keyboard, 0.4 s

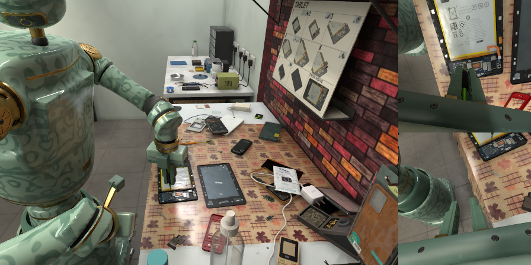R -184 491 427, 2 73 68, 100 1 -4, 20. L -84 496 595, 1 100 1, 97 -1 -25, 10. Base. Camera 553, 1 48 88, 100 -1 0

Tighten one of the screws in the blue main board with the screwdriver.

L> r8 q30 x10
